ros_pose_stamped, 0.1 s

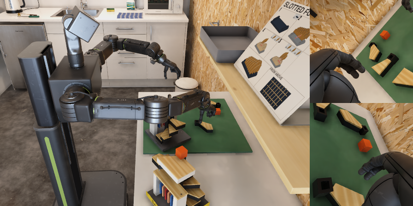R 660 13 818, 0 0 -100, 73 68 0, 66, tips 12 -1 105, 20 78 105, 6 78 105, -9 34 55, -18 33 50. L 521 319 911, 14 -4 -99, -96 25 -14, 61, tips 13 -2 105, 20 -76 105, 5 -76 105, -9 -34 55, -18 -33 50. Base. Camera 318 -1010 1561, 6 85 -53, 100 -7 1
right_pose: {position: {x: 0.6600, y: 0.0130, z: 0.8183}, orientation: {x: 0.397, y: 0.918, z: -0.002, w: 0.002}}
right_gripper: {position: 0.0665}
right_thumb: {thumb_x: 0.0124, thumb_y: -0.0007, thumb_z: 0.1047}
right_index: {index_x: 0.0200, index_y: 0.0785, index_z: 0.1054}
right_middle: {middle_x: 0.0056, middle_y: 0.0782, middle_z: 0.1053}
right_ring: {ring_x: -0.0087, ring_y: 0.0342, ring_z: 0.0551}
right_little: {little_x: -0.0181, little_y: 0.0325, little_z: 0.0498}
left_pose: {position: {x: 0.5212, y: 0.3188, z: 0.9114}, orientation: {x: -0.608, y: 0.791, z: -0.058, w: 0.044}}
left_gripper: {position: 0.0607}
left_thumb: {thumb_x: 0.0128, thumb_y: -0.0024, thumb_z: 0.1047}
left_index: {index_x: 0.0204, index_y: -0.0759, index_z: 0.1053}
left_middle: {middle_x: 0.0049, middle_y: -0.0756, middle_z: 0.1052}
left_ring: {ring_x: -0.0085, ring_y: -0.0337, ring_z: 0.0554}
left_little: {little_x: -0.0182, little_y: -0.0330, little_z: 0.0502}
base: {forward: 0.0000, left: 0.0000, turn_left: 0.000}

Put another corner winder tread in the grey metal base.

right_pose: {position: {x: 0.6593, y: 0.0136, z: 0.7868}, orientation: {x: 0.395, y: 0.919, z: 0.001, w: 0.002}}
right_gripper: {position: 0.0591}
right_thumb: {thumb_x: 0.0125, thumb_y: 0.0032, thumb_z: 0.1047}
right_index: {index_x: 0.0200, index_y: 0.0737, index_z: 0.1054}
right_middle: {middle_x: 0.0056, middle_y: 0.0733, middle_z: 0.1053}
right_ring: {ring_x: -0.0088, ring_y: 0.0339, ring_z: 0.0553}
right_little: {little_x: -0.0179, little_y: 0.0326, little_z: 0.0498}
left_pose: {position: {x: 0.5213, y: 0.3187, z: 0.9113}, orientation: {x: -0.608, y: 0.791, z: -0.058, w: 0.044}}
left_gripper: {position: 0.0612}
left_thumb: {thumb_x: 0.0129, thumb_y: -0.0020, thumb_z: 0.1046}
left_index: {index_x: 0.0203, index_y: -0.0767, index_z: 0.1053}
left_ring: {ring_x: -0.0086, ring_y: -0.0337, ring_z: 0.0551}
left_little: {little_x: -0.0179, little_y: -0.0330, little_z: 0.0497}
